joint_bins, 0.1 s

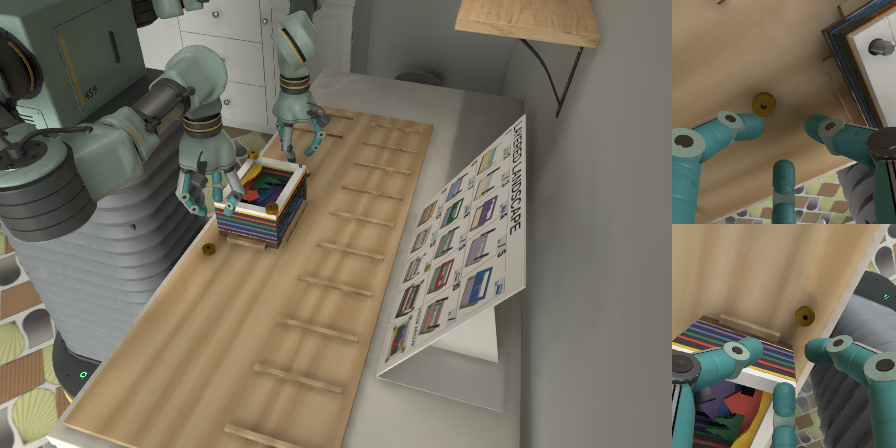R joints 93 37 -87 125 -123 114 60, 393 -140 945, 0 -1 -100, -99 17 0, 36, tips 0 -26 147, 22 13 146, -22 13 147. L joints 101 33 -106 113 -113 92 -40, 448 130 900, 0 0 -100, -3 -100 0, 36, tips 0 26 147, 22 -13 146, -23 -13 146. Torso joints 325. Base. Camera 770 -735 1499, -19 73 -66, 96 28 3

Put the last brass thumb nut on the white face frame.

125 130 120 132 124 120 107 65 128 128 128 128 128 128 128 128 128 124 129 129 125 125 128 144 65 128 128 128 128 128 128 128 128 128 128 128 128 128
